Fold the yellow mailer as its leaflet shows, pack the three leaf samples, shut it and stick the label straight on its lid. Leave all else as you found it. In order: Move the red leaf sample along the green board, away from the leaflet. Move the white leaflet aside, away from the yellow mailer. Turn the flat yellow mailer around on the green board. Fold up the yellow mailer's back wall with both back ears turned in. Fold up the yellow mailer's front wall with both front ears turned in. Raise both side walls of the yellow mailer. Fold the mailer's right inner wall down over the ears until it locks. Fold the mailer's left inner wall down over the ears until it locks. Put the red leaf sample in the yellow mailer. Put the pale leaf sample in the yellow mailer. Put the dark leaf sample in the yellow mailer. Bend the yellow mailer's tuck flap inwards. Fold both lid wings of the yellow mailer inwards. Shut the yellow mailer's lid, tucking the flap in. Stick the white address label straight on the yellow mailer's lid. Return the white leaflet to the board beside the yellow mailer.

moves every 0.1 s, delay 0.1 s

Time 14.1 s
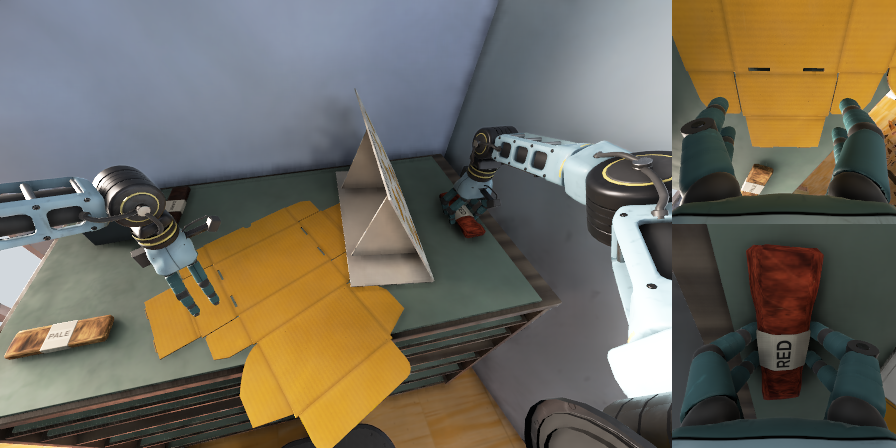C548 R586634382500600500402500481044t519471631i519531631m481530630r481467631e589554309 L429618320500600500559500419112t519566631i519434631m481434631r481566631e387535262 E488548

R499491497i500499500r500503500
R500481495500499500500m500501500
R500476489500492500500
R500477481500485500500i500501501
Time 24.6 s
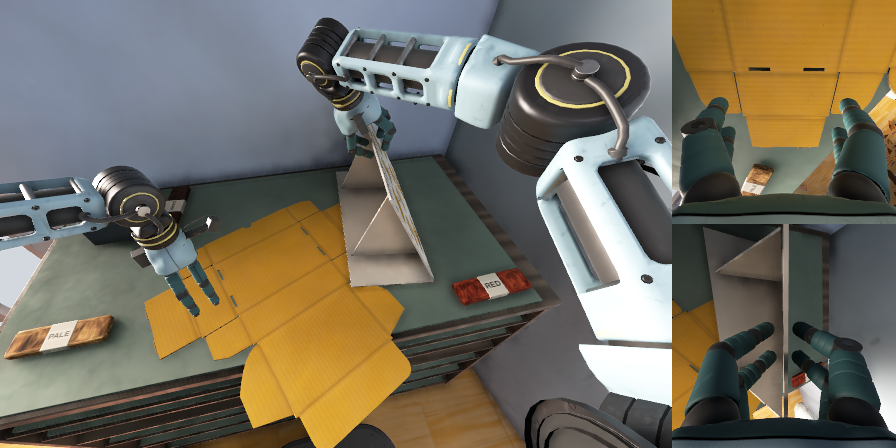C548 R520579381544584530587452507017t519483631i519516631m481516631r481484631e553530313 L429618320500600500559500419112t519566631i519434631m481434631r481566631e387535262 E488548

Rt500504500i500495500m500495500r500505500
Rt500504500i500495500m500495500r500505500
Rt500504500i500495500m500495500r500505500
Rt500504500i500495500m500495500r500505500
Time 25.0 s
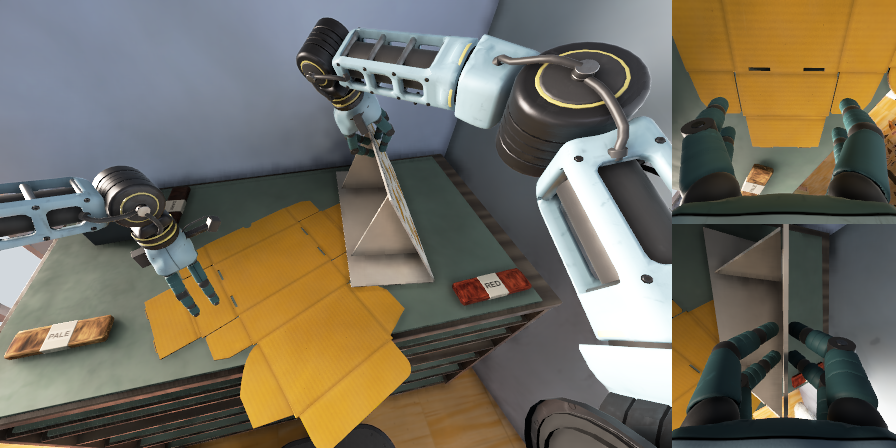C548 R520579381544584530587452507007t519488631i519511631m481510631r481489631e553530313 L429618320500600500559500419112t519566631i519434631m481434631r481566631e387535262 E488548

Rt500504500i500495500m500495500r500505500
Rt500504501i500500499m500499500r500500499
Rt500502499i500495497m500495497r500506497
Rt500507496i500485493m500485493r500515493
Rt500512493i500477488m500477487r500523488
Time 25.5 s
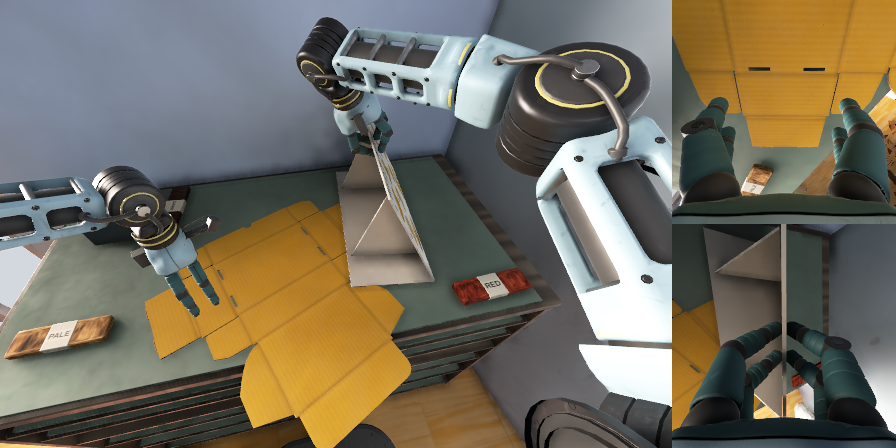C548 R520579381544584530587452507000t519492631i519508631m481507631r481492631e553530313 L429618320500600500559500419112t519566631i519434631m481434631r481566631e387535262 E488548

R501499498t500514492i500476487m500476486r500524486
Rr500524486
Ri500478487
hold
hold
